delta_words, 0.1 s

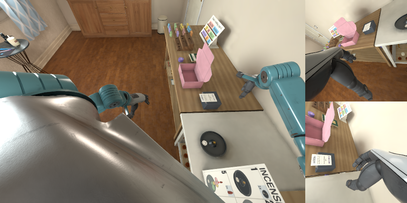R 447 440 362, 0 100 0, 67 0 74, 42, tips 15 18 124, 24 75 125, 6 75 125. L -68 523 318, 0 100 0, -67 0 -74, 96, tips 15 12 123, 21 -106 124, 4 -106 125. Base. Head 42 55. Camera 768, 0 82 57, 100 0 0

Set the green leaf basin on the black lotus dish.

R up 1 open 1t500499500i500500500m500500500 L down 18 B500500500
